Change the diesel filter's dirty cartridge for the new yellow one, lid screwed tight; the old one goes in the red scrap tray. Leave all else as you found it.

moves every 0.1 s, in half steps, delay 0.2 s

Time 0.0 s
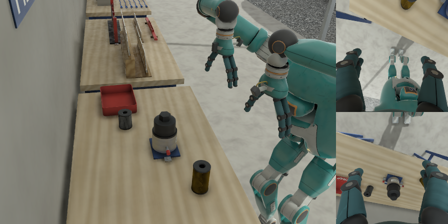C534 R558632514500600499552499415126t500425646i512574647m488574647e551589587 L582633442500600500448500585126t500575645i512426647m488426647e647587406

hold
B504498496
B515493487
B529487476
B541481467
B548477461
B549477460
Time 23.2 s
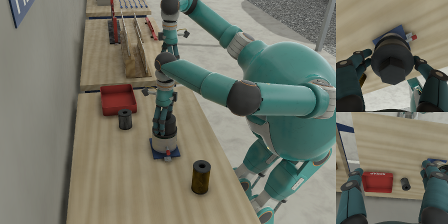C534 R511639555500600499534499406126t500425646i512574647m488574647e534597625 L508667484500600500553500585088t500553645i512448647m488448647e559609430

L500500500500616500500
L500500500500614500500t500499500i500502500m500502500
L500500500500578500500t500496500i500505500m500505500
L500500500500532500500
L500500500500508500500i500505500m500505500
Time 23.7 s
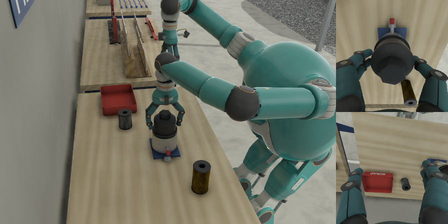C534 R511639555500600499534499406126t500425646i512574647m488574647e534597625 L508667484500600500600500503084t500551645i512450647m488450647e559612429

L500500500t500498500i500505500m500505500
Lt500503500i500505500m500505500
L500500500500496500500i500499500m500505500
L500500500500462500500t500491500i500507500m500507500
L502500499500416500500t500476497i500517498m500517498e503486500
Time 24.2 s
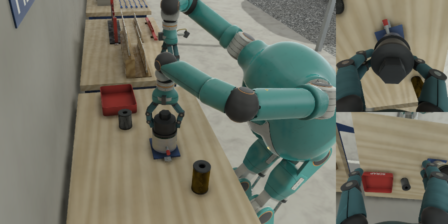C534 R511639555500600499534499406126t500425646i512574647m488574647e534597625 L508667484500600500599500488076t500548646i512455647m488456647e559612429

L502500499500390500500t500464493i500527496m500526496
L500498500500386500500t500465492i500527495m500527495
L500498500502386499500t500463492i500529495m500530494
L500498500502386499500e504482505
Re502498499 L498498501500384500500
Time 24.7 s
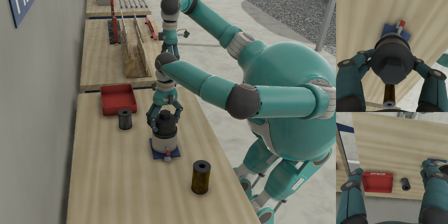C534 R511639555500600499534499406126t500425646i512574647m488574647e534597625 L508667484500600500581500559071t500546645i512457647m488458647e559610429

L498498501500384500500i500529494
L497498500502386499500
L497498500502386499500
L497498500500384500500
L497498500501384502500
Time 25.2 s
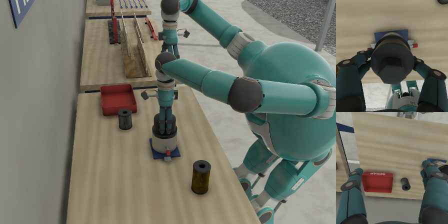C534 R511639555500600499534499406126t500425646i512574647m488574647e535597625 L508667484500600500485500599071t500546645i512458647m488458647e560605430

L497498500501386502500
L497498500500386500500e505476509
L497498500500386500500
L499498498500384500500
L499496498500384500500
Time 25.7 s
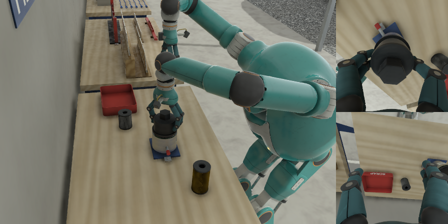C534 R511639555500600499534499406126t500425646i512574647m488574647e535597625 L508667484500600500406500533071t500546645i512457647m488458647e561601432

L499496498500386500500
L499496498500386500500
L499494498500386500500e507474512
L499494498500386500500
L500494500500386500500
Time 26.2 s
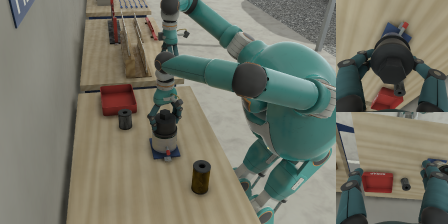C534 R511639556500600499534499406126t500425646i512574647m488574647e535597625 L508667484500600500427500431071t500546645i512457647m488458647e562596434

L500492500500398500500
L500494500500414500500
L500500500499436498500
L500500500499456498500
L500500500500478500500
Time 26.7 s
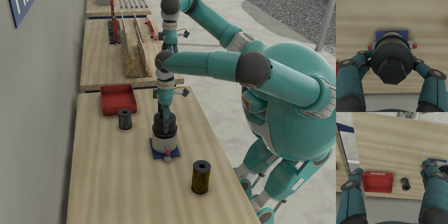C534 R511639555500600499534499406126t500425646i512574647m488574647e535597625 L508666484500600500523500403071t500546645i512458647m488458647e564589438

hold
hold
L500498500500500500500
hold
L500490500
L500478500
